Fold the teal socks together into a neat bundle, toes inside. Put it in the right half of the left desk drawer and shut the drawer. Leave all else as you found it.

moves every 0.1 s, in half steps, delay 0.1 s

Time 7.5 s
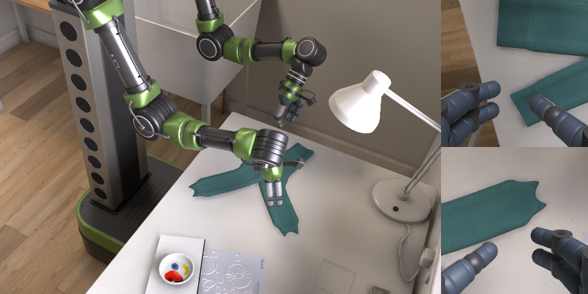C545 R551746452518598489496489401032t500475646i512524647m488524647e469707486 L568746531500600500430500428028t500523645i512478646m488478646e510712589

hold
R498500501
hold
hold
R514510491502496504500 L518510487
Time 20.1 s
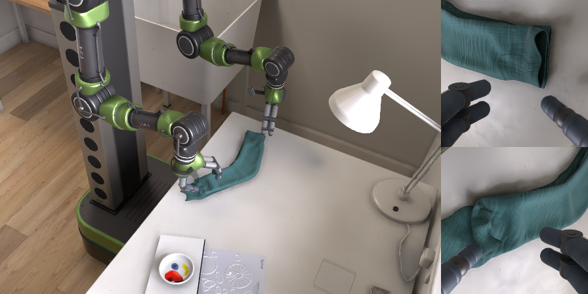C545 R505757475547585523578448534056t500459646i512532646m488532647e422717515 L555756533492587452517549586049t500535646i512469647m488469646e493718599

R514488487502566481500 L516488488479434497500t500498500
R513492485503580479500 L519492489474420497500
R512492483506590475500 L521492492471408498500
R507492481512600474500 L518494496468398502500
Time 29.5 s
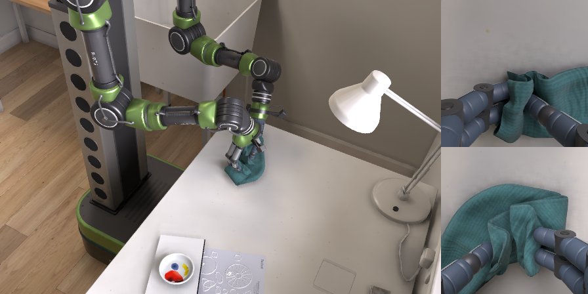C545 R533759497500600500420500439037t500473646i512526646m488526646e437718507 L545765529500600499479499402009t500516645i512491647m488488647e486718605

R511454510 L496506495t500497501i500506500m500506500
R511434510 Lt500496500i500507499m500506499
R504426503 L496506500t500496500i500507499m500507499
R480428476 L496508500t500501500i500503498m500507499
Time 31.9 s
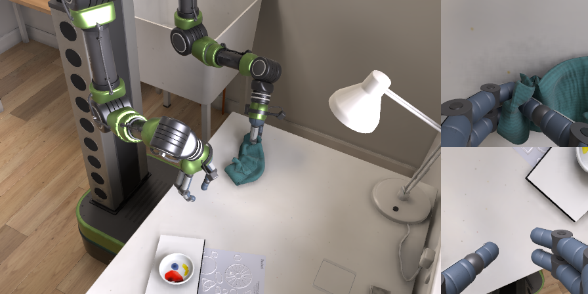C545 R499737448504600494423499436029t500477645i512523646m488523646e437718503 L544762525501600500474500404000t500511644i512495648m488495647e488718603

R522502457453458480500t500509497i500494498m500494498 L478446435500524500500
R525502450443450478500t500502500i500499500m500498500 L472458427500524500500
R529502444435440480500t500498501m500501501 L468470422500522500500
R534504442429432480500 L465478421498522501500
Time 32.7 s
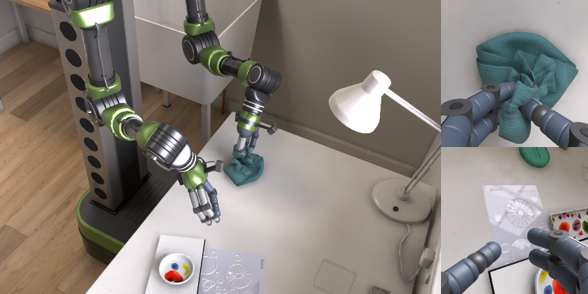C545 R510738428548570447477452415026t500478646i512521646m488521647e432718509 L534751499500600500448500415000t500510644i512495647m488495647e498716587

R531500468426418502500 L468528451500514500500
R527502474429420505500 L473532462498512501500
R524502480435424508500 L483524477497508499500
R518506487443432511500
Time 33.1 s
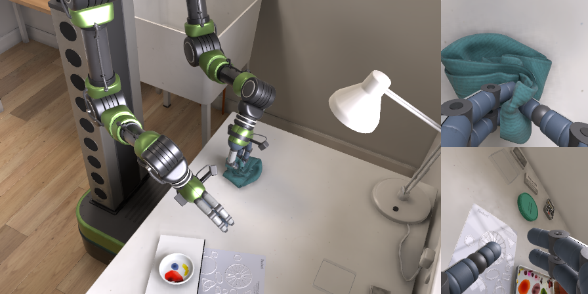C545 R517738422574547452514419443026t500478646i512521646m488521647e432718510 L528756490500600501440501420000t500510644i512495647m488495647e499714580

R514504491451442512500 L497502499
R511504495459450512500
R507504497469460510500
R505504497477470507500
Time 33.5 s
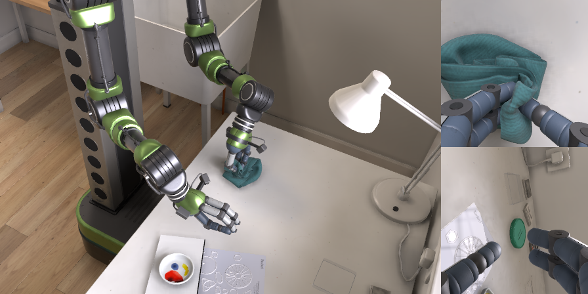C545 R519739420585541468534409477026t500478646i512521646m488521647e434718507 L528757490501600500439500420000t500510644i512495647m488495647e499714580

R504502498486482504500
R503500501492492502500
hold
hold
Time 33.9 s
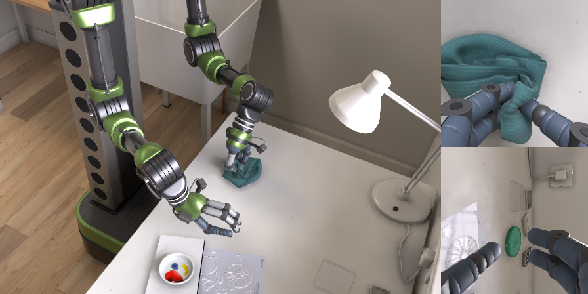C545 R520740420588540474539408489026t500478646i512521646m488521647e435718505 L528757490501600500439500420000t500510644i512495647m488495647e499714580

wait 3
R499496503
R497496504
hold
hold
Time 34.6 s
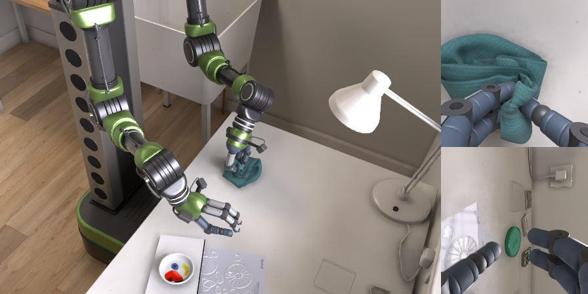C545 R520739420588540473539408489026t500478646i512521646m488521647e434718506 L528757490501600500439500420000t500510644i512495647m488495647e499714580

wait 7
L497500499t500483492i500517492m500514493
L496500497t500504501i500494500m500492501
L496498495t500533504i500465502m500467503
L496498497t500549501i500449500m500451501
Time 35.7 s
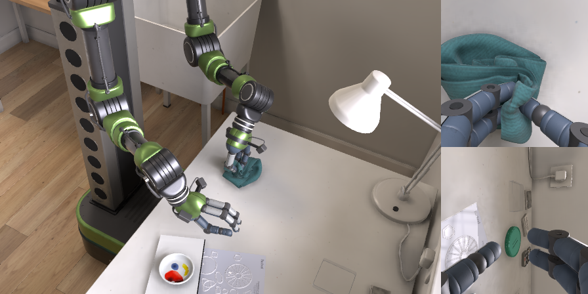C545 R520739420588540473539408489026t500478646i512521646m488521647e434718506 L527757489501600500439500420000t500511644i512494648m488493647e499714580

L496498497t500542499
L496498497t500524497i500473497m500472497
L496498495i500487497m500486497
L496498495
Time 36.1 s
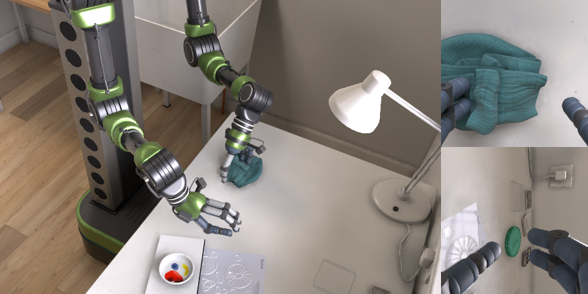C545 R520739420588540473539408489026t500478646i512521646m488521647e434718506 L527757488501600500439500420095t500559646i512446648m488447648e499714579

L496498495t500501500
L493500494
L485502483
L477506471
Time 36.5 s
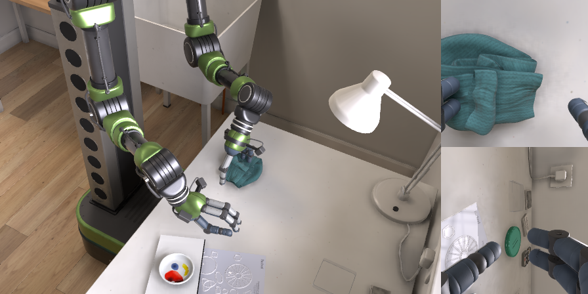C545 R520739420588540473539408489026t500478646i512521646m488521647e434718506 L526757487501600500439500420105t500562646i512440647m488440647e499713578

L472506460
L469508457
L468508455
L470508459
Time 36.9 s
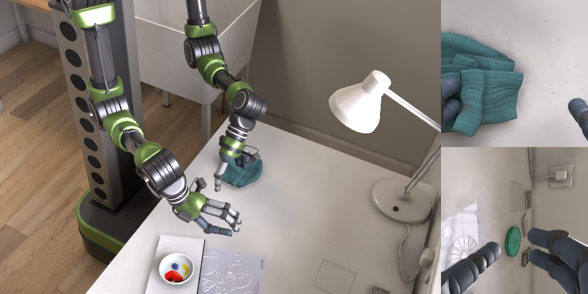C545 R520739420588540473539408489026t500478646i512521646m488521647e434718506 L522759481501600500439500420105t500562646i512440646m488439647e499712574

L473486462
L482460471
L499432487498494501500
L522420509500488500500
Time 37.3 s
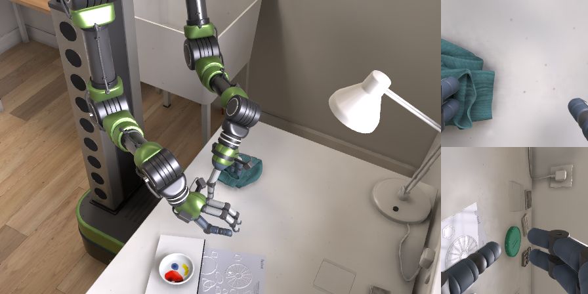C545 R520739420588540473539408489026t500478646i512521646m488521647e434718506 L517757474501600500439500420105t500562646i512439646m488439647e499710569

L558432543500476500500
L590452573500466500500
L611472594500460500500
L616476600500458500500
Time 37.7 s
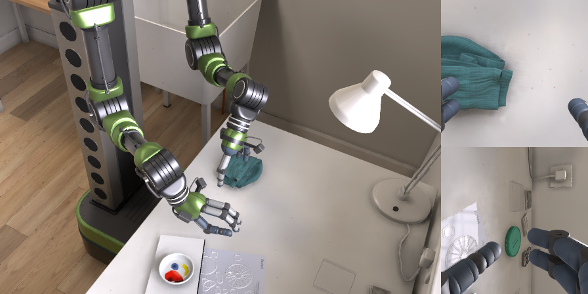C545 R520739420588540473539408489026t500478646i512521646m488521647e434718506 L525745479501600500450500414105t500562646i512439646m488439647e501711571

L614480606502456499500
L609480610502456499500
L606482612502456499500
L603484615502456499500
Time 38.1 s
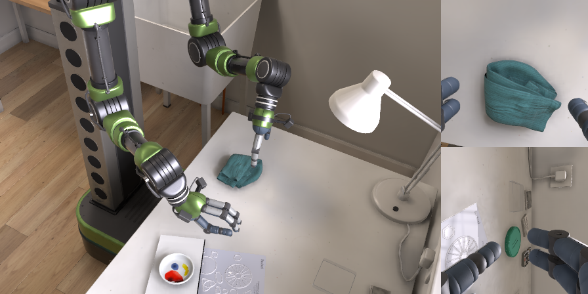C545 R520739420588540473539408489026t500478646i512521646m488521647e434718506 L546742497500600500474500403105t500562646i512439646m488439647e503713581

L600486619502456499500
L597488622502456499500
L594488624502456499500
L591490627502456499500
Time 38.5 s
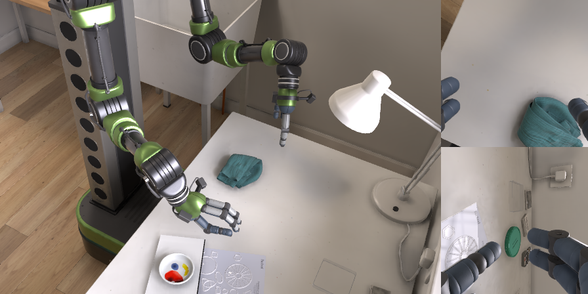C545 R520739420588540473539408489026t500478646i512521646m488521647e434718506 L564739517500600500501500400105t500562646i512439646m488439647e504715589

L585494630502456499500
L583496633502456499500
L579498635500456500500
L575500637499454498500
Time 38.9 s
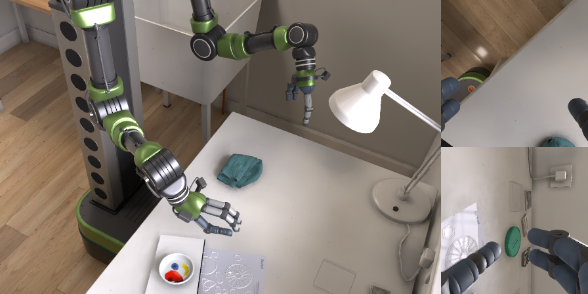C545 R520739420588540473539408489026t500478646i512521646m488521647e434718506 L579738540500600500527500404105t500562646i512439646m488439647e505716595

L571502637501454497500
L566504639502454499500
L562504641502454499500
L557504639500454500500
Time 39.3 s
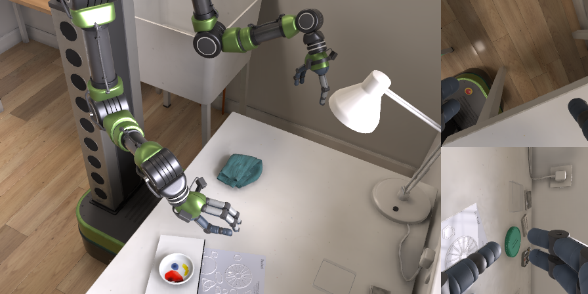C545 R520739420588540473539408489026t500478646i512521646m488521647e434718506 L592738564500600500553500415105t500562646i512439646m488439647e506716599

L548506621501460497500
L538504599502468499500
L522502560502480499500
L509500529
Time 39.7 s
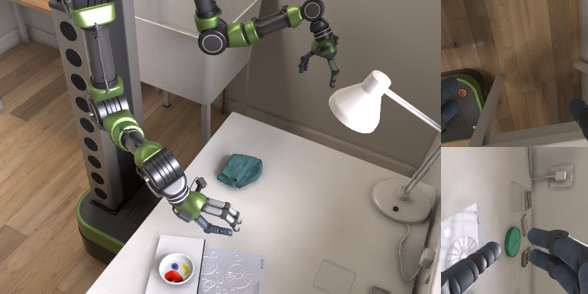C545 R520739420588540473539408489026t500478646i512521646m488521647e434718506 L602740586500600499572500431105t500562646i512439646m488439647e509715603

hold
hold
hold
hold
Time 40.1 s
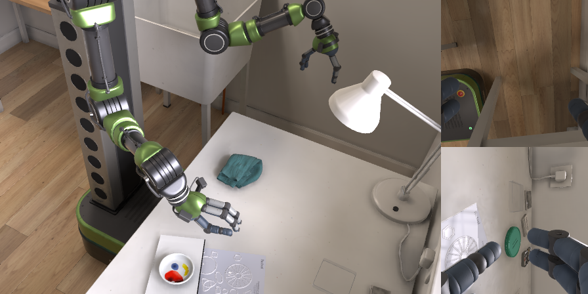C545 R520739420588540473539408489026t500478646i512521646m488521647e434718506 L603740589500600500575500434105t500562646i512439646m488439647e509715604

L498498501
B496495498
B489488494
B481479489
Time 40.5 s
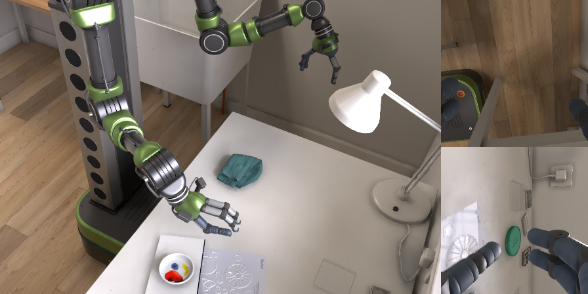C545 R519739420587541473539409489026t500478646i512521646m488521647e434718505 L602740588500600500575500434105t500562646i512439646m488439647e509715604

B473471485
B466464482
B461458480
B457454478
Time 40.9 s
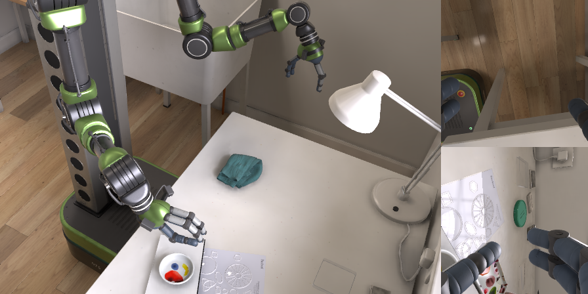C545 R494739411586540469538408487026t500478646i512521646m488521647e416718501 L585740575500600500572500430105t500562646i512439646m488439647e495715596

B455452476
B454452475
B455452475
B456454477
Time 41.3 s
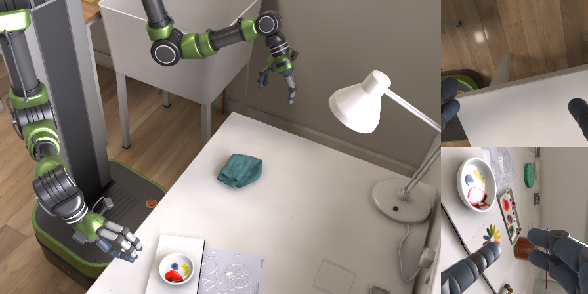C545 R456739399584540463537408484026t500478646i512521646m488521647e385718495 L559740557500600500567500425105t500562646i512439646m488439647e471715584

B460457479
R501498502 B465463481
B471469484
B478477488
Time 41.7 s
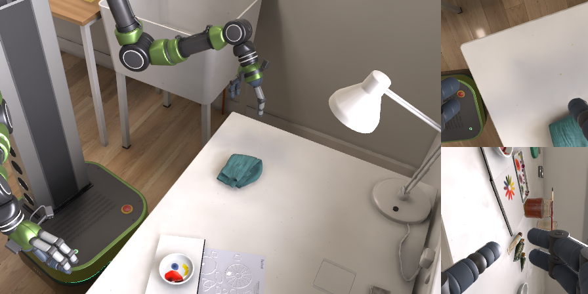C545 R423739391581540458536408482026t500478646i512521646m488521647e357718491 L535739542500600500562500422105t500562646i512439646m488439647e448715575

B486484492
hold
hold
hold
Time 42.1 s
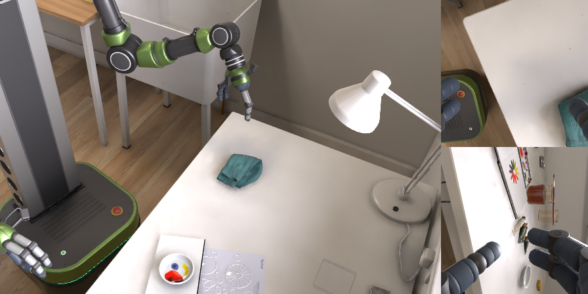C545 R412739389581540456535408481026t500478646i512521646m488521647e346718490 L527739538500600500560500420105t500562646i512439646m488439647e439715571

hold
hold
hold
hold
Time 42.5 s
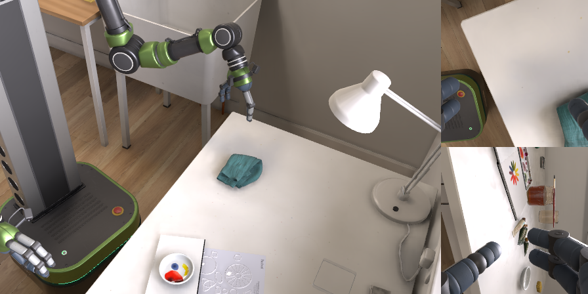C545 R413739390580540456536408481026t500478646i512521646m488521647e346718490 L528740538500600500561500420105t500562646i512439646m488439647e439715572

hold
hold
hold
hold
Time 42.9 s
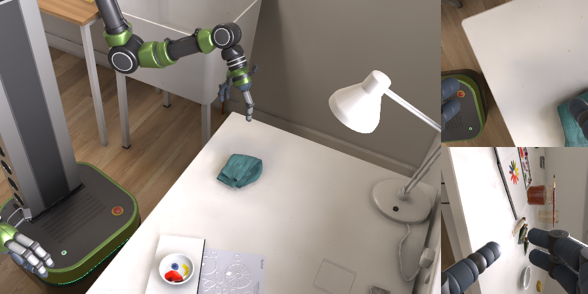C545 R413739390580540456536408481026t500478646i512521646m488521647e346718490 L528740538500600500561500420105t500562646i512439646m488439647e439715572

hold
R514516535498500497500 L506498468
R530532567497500492500 L514500435
R545548596496500491500 L523500400
R549550606494500489500 L525502386
